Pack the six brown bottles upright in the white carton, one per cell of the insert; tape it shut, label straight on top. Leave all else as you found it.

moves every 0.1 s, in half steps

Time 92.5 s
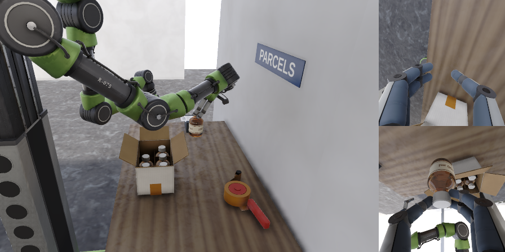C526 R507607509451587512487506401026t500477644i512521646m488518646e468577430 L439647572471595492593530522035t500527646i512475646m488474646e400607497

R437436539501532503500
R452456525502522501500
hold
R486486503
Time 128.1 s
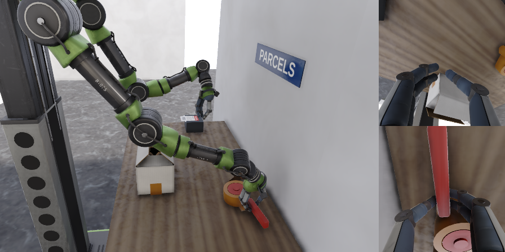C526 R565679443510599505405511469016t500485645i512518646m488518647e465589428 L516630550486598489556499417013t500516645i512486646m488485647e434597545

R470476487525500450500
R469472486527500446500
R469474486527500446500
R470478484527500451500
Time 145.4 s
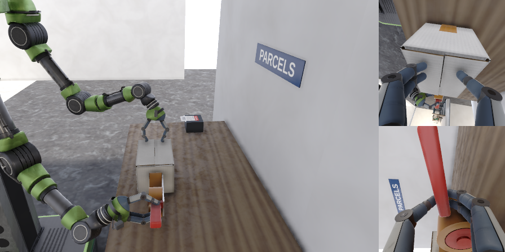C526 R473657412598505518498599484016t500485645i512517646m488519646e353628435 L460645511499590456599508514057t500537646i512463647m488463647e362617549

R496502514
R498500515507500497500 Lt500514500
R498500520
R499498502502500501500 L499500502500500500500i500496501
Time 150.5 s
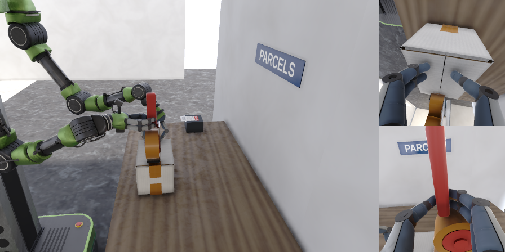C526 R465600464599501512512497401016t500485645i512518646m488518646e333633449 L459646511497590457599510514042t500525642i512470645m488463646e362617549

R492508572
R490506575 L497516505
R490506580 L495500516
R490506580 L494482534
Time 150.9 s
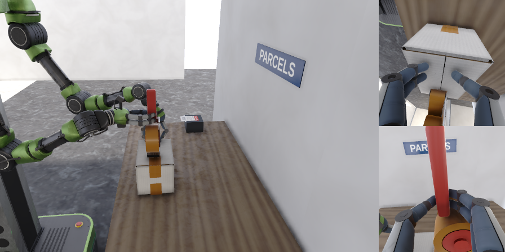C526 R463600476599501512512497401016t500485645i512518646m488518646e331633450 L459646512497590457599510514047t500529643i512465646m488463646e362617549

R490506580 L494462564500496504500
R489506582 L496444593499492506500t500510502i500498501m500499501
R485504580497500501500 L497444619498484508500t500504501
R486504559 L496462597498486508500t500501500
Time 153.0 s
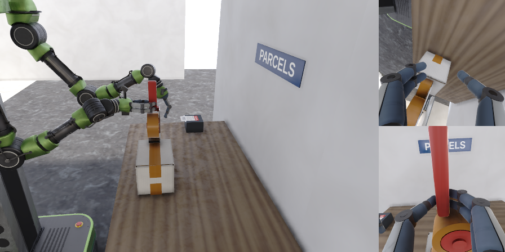C526 R460600506599501511511495401016t500485645i512518646m488517646e332633452 L459634561497588453589523539060t500539645i512462647m488462647e366615567

R488510583488498500500 L501486654499472513500
R487510588478500498500 L501486654499472513500
R486510601463500496500 L501484654499472513500
R484514614449500495500 L501484654499472513500
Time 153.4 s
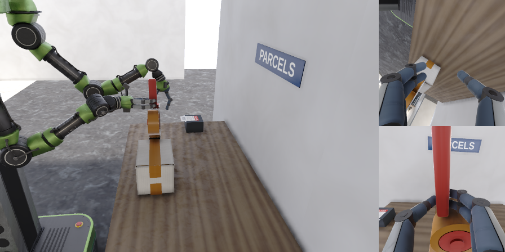C526 R458602520599502511511483402016t500484645i512518646m488517646e336632455 L459632585498588452581530551060t500539645i512462647m488462647e369610577

R481504621440500492500 L501484654499472513500
R479510622432500492500 L500484653499472513500
R479520622431500491500 L498482652499472513500
R481530619429500490500 L498484652499472513500
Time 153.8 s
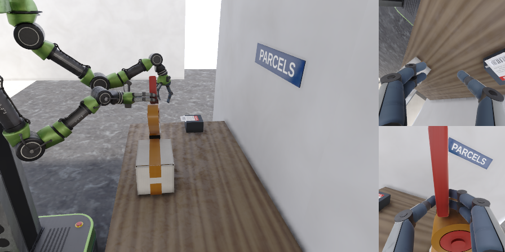C526 R456604537599501511510455411016t500484645i512517646m488517646e342631463 L460630606499587451571536561060t500539645i512462647m488462647e373602588

R483544615429500490500 L500484649500474512500
R484556609429500490500 L499486639500476512500
R484570597428500492500 L500486614499480509500
R485582589428500492500 L497488587500484507500
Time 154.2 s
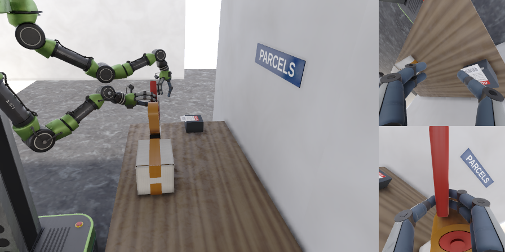C526 R453614556599499510506422438016t500484645i512517646m488516645e346628474 L460628631500586449559541570060t500539645i512462647m488462647e377591600

R486592575428500492500 L497490552
R486596566431498491500 L497494524501494503500
R488590551438498491500i500478490m500480491 L498496508
R492580537447498494500
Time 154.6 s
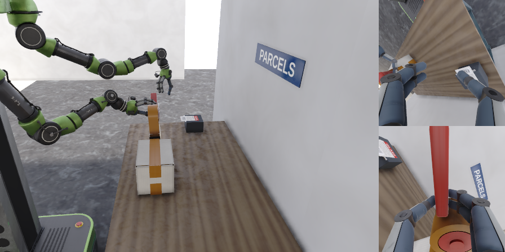C526 R451629567599498511501405469016t500484645i512517646m488516645e348624482 L460628636500586449556542572060t500539645i512462647m488462647e378586604

R494572522456500495500
R496564511463500496500
R497554501470500496500
R498542492478500498500
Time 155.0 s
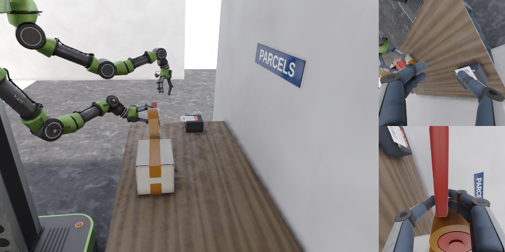C526 R451638569599497511499401486016t500483645i512517646m488516645e349622487 L460628636500586449556542572060t500539645i512462647m488462647e378586604

R498534487
R499530486
R499532486496500500500
R500532488t500526488m500482493
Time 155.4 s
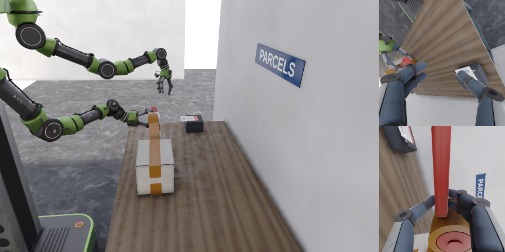C526 R451645568599498512499400491016t500483646i512517646m488515645e349622486 L460628636500586449556542572060t500539645i512462647m488462647e378586604

R499524490
hold
hold
hold
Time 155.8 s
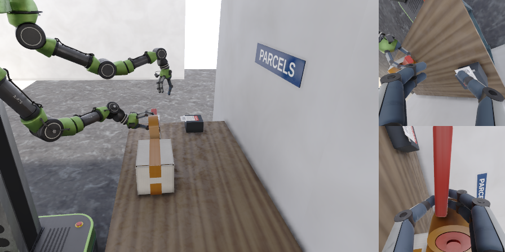C526 R451647568599498512499400491016t500483646i512517646m488515645e349623486 L460628636500586449556542572060t500539645i512462647m488462647e378586604

R500498493
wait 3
L497496493
L498496492
hold
hold
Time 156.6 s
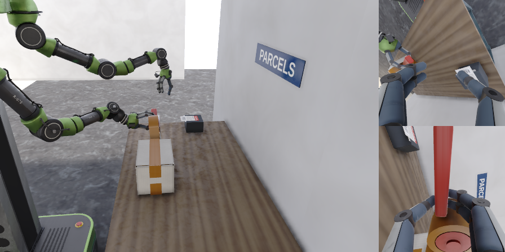C526 R451647567599498512499400491016t500483646i512517646m488515645e349623486 L460628635500586449556542572060t500539645i512462647m488462647e378586603

hold
R497486501500500507500
R496472502506500513500
R498444496519500516500
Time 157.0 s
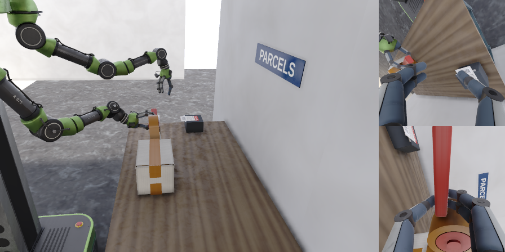C526 R451646568599500512502401490016t500483646i512517646m488515645e349623486 L460628635500586449556542572060t500539645i512462647m488462647e378586603

R499418483534500513500
R502398466548500513500
R503384453559500510500
R505386438565500508500
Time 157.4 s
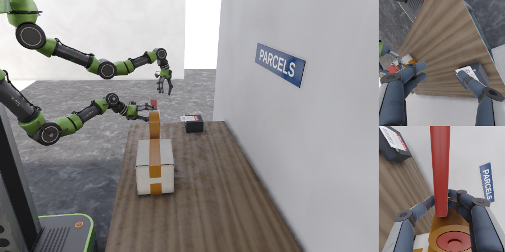C526 R451636565599505512509404472016t500483646i512517646m488515646e348625481 L460628635500586449556542572060t500539645i512462647m488462647e378586603

R506394427566500507500t500527487i500479491m500483493
R508412423561500506500
R506430427555500505500
R505448440545500503500
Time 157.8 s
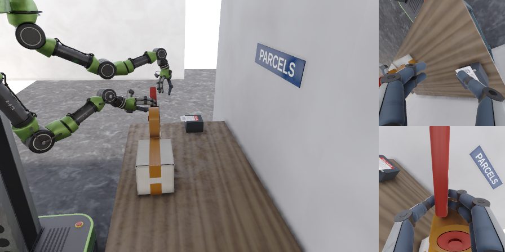C526 R453619553599506515514423438016t500483646i512517646m488515646e346628472 L460628635500586449556542572060t500539645i512462647m488462647e378586604

R502462454534500502500
R500476472
hold
hold
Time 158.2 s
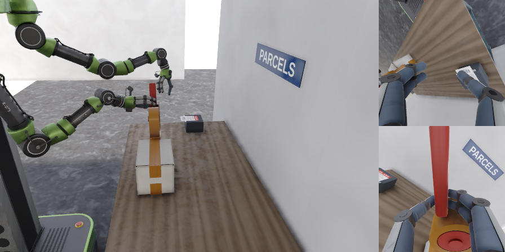C526 R454615548599505516515433427016t500483646i512517646m488515646e344629468 L460628635500586449556542572060t500539645i512462647m488462647e378586604

hold
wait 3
R496498495
R497498493
hold
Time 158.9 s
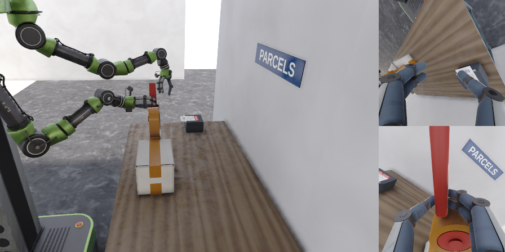C526 R454615548599505515515434427016t500483646i512517646m488515646e344630468 L460628635500586449556542572060t500539645i512462647m488462647e378586604

hold
hold
hold
R499496486502502501500
R499496474506502501500
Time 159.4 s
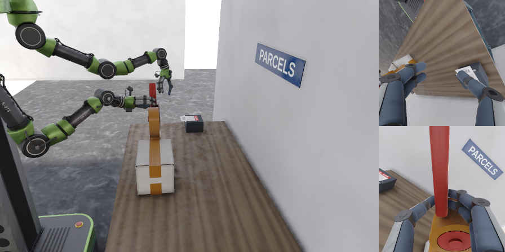C526 R454615547599505515515434427016t500483646i512517646m488515646e344630467 L460628635500586449556542572060t500539645i512462647m488462647e378586604

R501498468508502502500
R501502468t500527486i500480492m500483493
R500508472499500502500
R500510477496500500500
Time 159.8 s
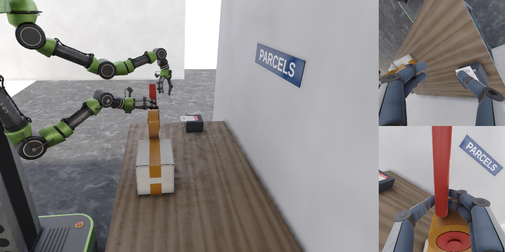C526 R454615543599506515515437424016t500483646i512517646m488515646e343630465 L460628635500586449556542572060t500539645i512462647m488462647e378586604

hold
R500506488
hold
hold
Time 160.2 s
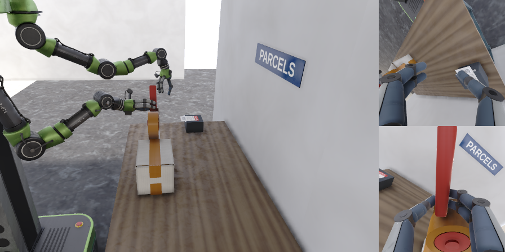C526 R454617541599506515515436424016t500483646i512518646m488515646e342631464 L460628635500586449556542572060t500539645i512462647m488462647e378586604

Ri500478491m500485494
hold
R497494498 L497496493
R495480513 L496496472501504498500
R494460526500500500500 L496496444503508495500
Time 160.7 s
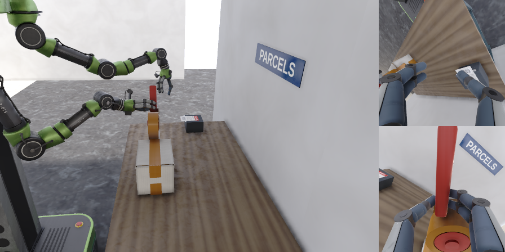C526 R454617542599506515515436424016t500483646i512518646m488515646e342631464 L460628635500586449556542571060t500539645i512462647m488462647e378587603

R494432529506500501500 L497498407502514492500
R495412516515500502500 L495498379502520489500
R499402474528500503500m500483492 L496498358502524489500
R505402429539500505500 L494496345501526487500
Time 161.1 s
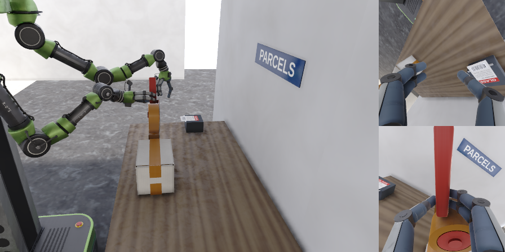C526 R454605545599506515516442420016t500484645i512518646m488516646e345629468 L460628619500587451564538567060t500539645i512462647m488462647e376597594

R512416386550500506500 L496496339501528487500
R516434360555500505500 L493496335501528487500
R517452347559500507500 L495498336501528487500
R517464342560500505500 L494498338500526488500
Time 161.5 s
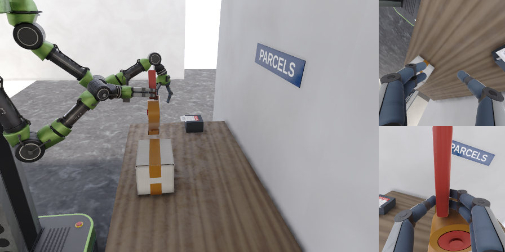C526 R456595529598506517518464409016t500484645i512518646m488516646e343631460 L460627597499588452574533558060t500539645i512462647m488462647e372606582

R516478340557500506500 L496498339500526488500
R517490338555502505500 L496498339501526487500
R516500337553502506500 L496498339501528487500
R517508338553502506500 L493498340503528488500
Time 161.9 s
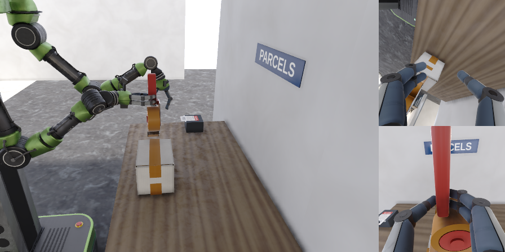C526 R460593501598505519519497402016t500484645i512518646m488517646e336632452 L460627569498588453585526546060t500539645i512462647m488462647e370611571

R517514338553500506500 L493498340503528488500
R516522340553500506500 L495498341501528487500
R518526341553502506500 L495498341501528487500
R517532342553502506500 L495498341501526487500
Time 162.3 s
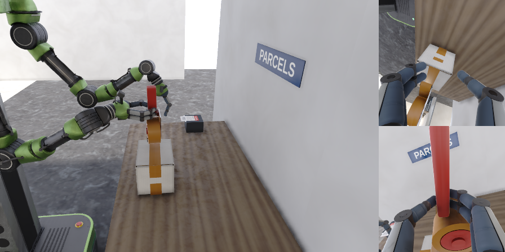C526 R463595479598504520519522404016t500485645i512518646m488517646e333633449 L460627548497589455592520534060t500539645i512462647m488462647e368613561

R516538344553502506500 L495500341501526487500
R517544347553502506500 L495504348501526487500
R516550349555502505500 L494516369500522488500
R516556351555502505500 L495530395501518491500
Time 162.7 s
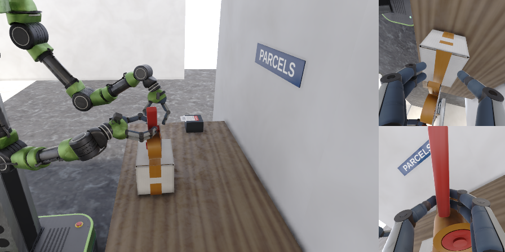C526 R467603452598502520517551416016t500485644i512518646m488518646e334633448 L460628521497590456597513520060t500539645i512462647m488462647e367614551

R515560353557502506500i500477490m500480492 L496546428499512495500
R515566358556500508500 L497558454500508496500
R514576364556500508500 L497566477499504497500
R513584368554500507500 L497568489
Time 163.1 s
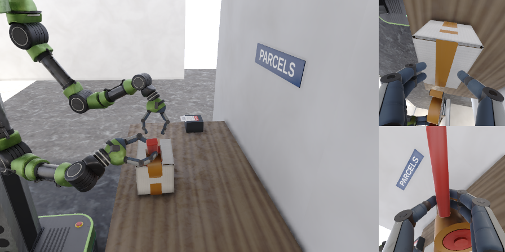C526 R470614430598500521514575435016t500485644i512518646m488518646e340632443 L460636511497590457598510514060t500539645i512462647m488462647e365615548

R513594377554502507500 L498566496
R512602386554502507500 L497558501
R509608407550502506500 L496542502
R505610433541502506500 L496524502
